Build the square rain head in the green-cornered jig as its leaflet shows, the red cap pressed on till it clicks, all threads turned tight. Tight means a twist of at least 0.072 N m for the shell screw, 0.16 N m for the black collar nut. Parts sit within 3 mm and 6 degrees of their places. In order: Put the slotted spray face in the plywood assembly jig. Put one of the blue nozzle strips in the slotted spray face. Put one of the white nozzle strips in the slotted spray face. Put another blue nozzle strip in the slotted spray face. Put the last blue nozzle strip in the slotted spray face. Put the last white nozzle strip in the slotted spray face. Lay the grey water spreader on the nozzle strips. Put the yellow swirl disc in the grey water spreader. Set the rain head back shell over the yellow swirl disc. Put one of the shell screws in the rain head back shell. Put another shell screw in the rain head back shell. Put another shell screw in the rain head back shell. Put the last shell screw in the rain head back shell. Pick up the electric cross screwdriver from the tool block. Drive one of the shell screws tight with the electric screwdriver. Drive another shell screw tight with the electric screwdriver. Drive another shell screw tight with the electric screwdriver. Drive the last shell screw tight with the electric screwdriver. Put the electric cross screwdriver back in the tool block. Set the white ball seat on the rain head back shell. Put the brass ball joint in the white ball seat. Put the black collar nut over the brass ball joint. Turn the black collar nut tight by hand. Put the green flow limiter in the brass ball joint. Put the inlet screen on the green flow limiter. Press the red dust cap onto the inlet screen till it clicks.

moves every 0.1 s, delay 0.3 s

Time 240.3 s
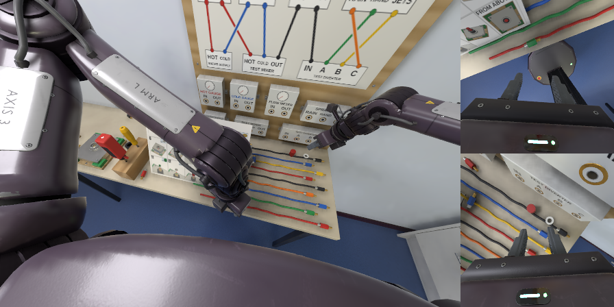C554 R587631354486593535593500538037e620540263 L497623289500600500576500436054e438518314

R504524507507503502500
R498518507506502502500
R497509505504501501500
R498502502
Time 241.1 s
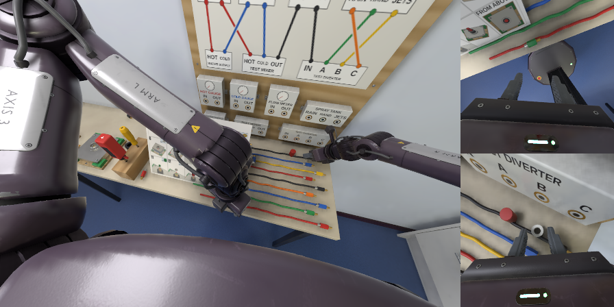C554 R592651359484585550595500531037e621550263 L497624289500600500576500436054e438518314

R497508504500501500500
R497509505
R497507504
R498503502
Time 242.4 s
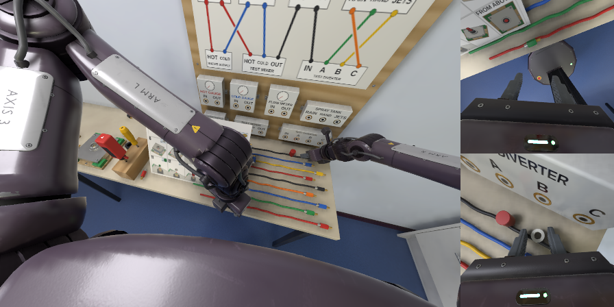C554 R591655362484585550595500530031e619552266 L497624289500600500576500436054e438518314

R499499499501500500494
hold
R499499499500500500494
R498497499500499500500 L499498499
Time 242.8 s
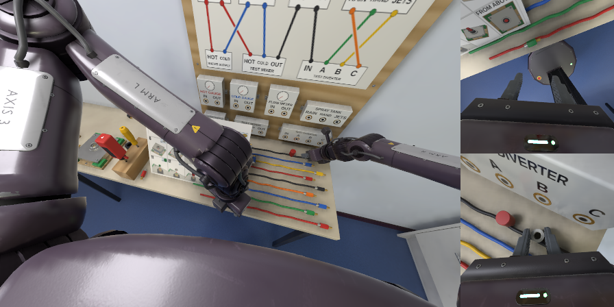C554 R591655362484585551595500530025e619553266 L497623289500600500576500436054e438518314

R496487497500496500500 L499492499
R492475494500493499500 L499485499
R482466489500491499500 L499482498
R472463483500489500500 L498483498
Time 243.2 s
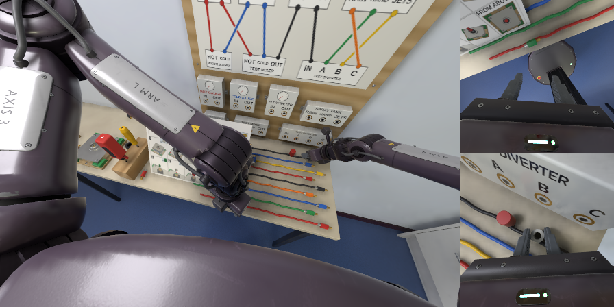C554 R590653361482585550594500533025e620552265 L497622289500600500576500436054e437517313

R467462480500488500500 L498490499
R464462479499488500500
R464463479499488500500
R464463479499488500500
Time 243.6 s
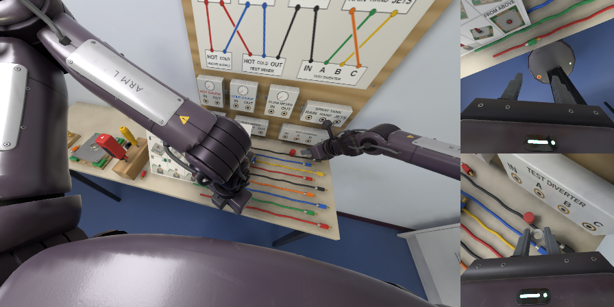C554 R580637355475584547588499547025e623545259 L497616289500600500576500436054e435514312

R463462478499488500500
R463462477500488500500
R463463477500488500500e498485499
R463462478500488500500e496483502
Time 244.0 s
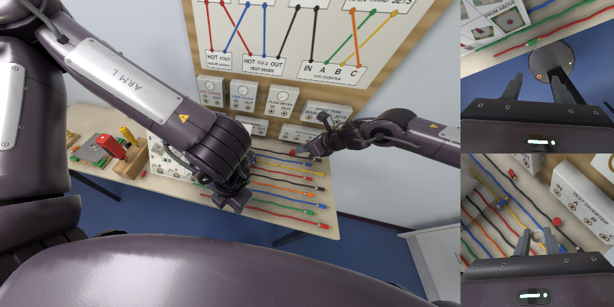C554 R565621346467585542578500563025e624540255 L497616289500600500576500436054e435514312

R464463478499488500500 L499499499
R464464478499488500500
R464465478499488500500
R465468479500488500500
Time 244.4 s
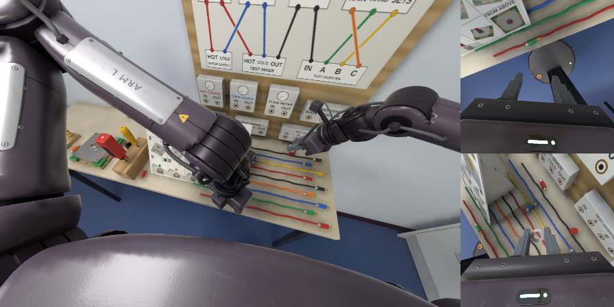C554 R550605336460585535566499576025e623534254 L497616289500600500576500436054e435514312

R470477481500488501500
R476486484500488501500
R486493491500493500500
R495497497
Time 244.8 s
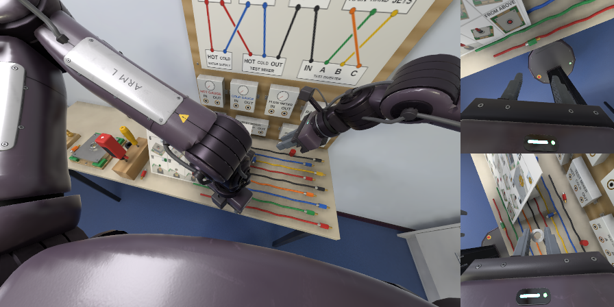C554 R536592328455585527551500586025e621528257 L498616289500600500576500436054e435514312

hold
hold
R499499499500500500500
hold
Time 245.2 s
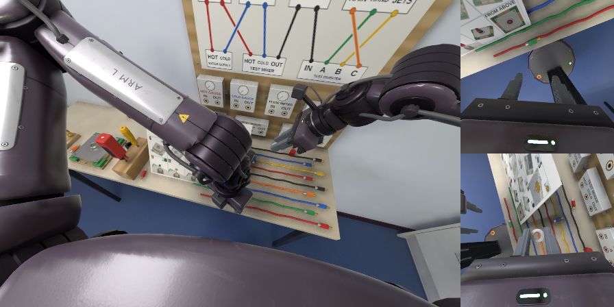C554 R532590325453585524545500589025e620527258 L498616289500600500576500436054e435514312

B500501500
B501505500
B502512501
B502518501
B503524502
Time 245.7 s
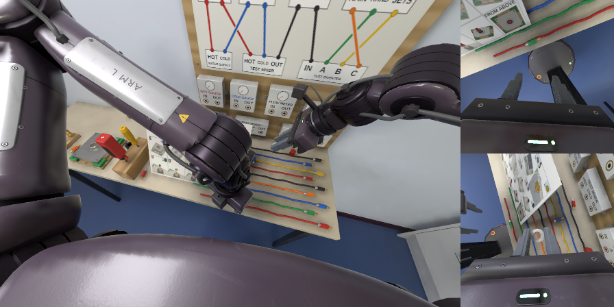C554 R532590325453585524545500589025e619527258 L497616289500600500576500436054e434514312

B504530503
B505535503
B505540503
B506544503
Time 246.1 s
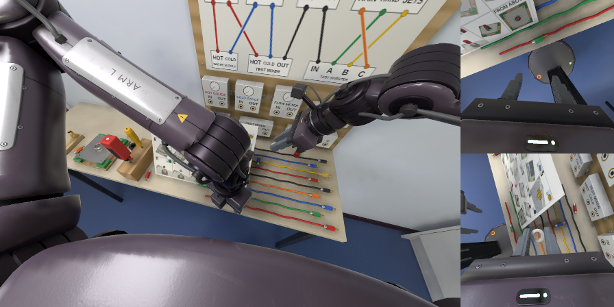C554 R531590326453585524545500589025e617527259 L497616289500600500576500436054e432514312

B507549504
B507553504
B507558505
B508561505
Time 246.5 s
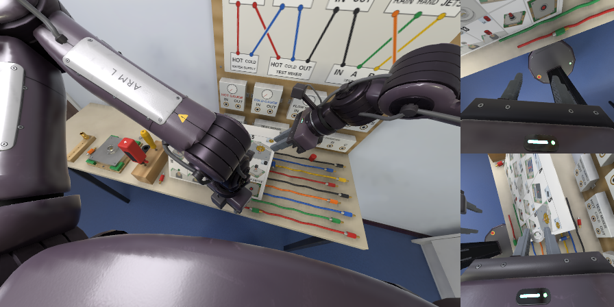C554 R532590326453585524545500589025e617527259 L497616289500600500576500436054e431514313

B509563505
B509565505
B509567505
B509568505
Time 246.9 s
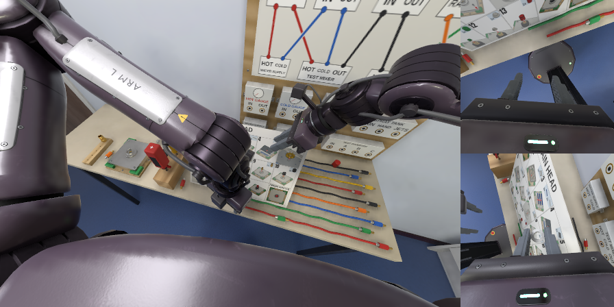C554 R532590326453585524545500589025e616527259 L497616289500600500576500436054e431514313

B509569506
B509570506
B509570505
B509569505
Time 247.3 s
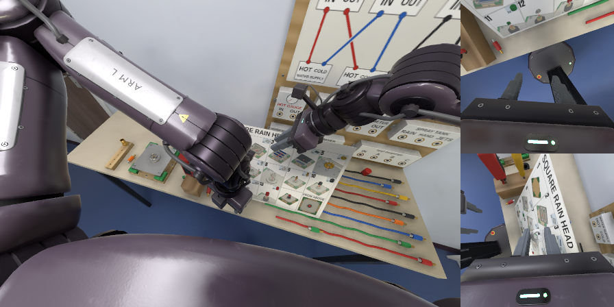C554 R532590325453585524545500589025e616527259 L497616289500600500576500436054e431514313

B508567506
B508565505
B508562505
B508559505
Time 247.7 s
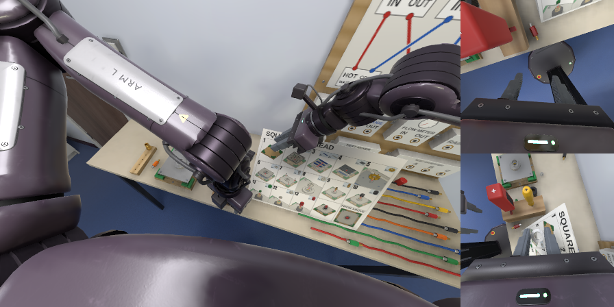C554 R532590325453585524545500589025e617527259 L498616289500600500576500436054e431514312

B508556505
B507553504
B506549503
B506544503
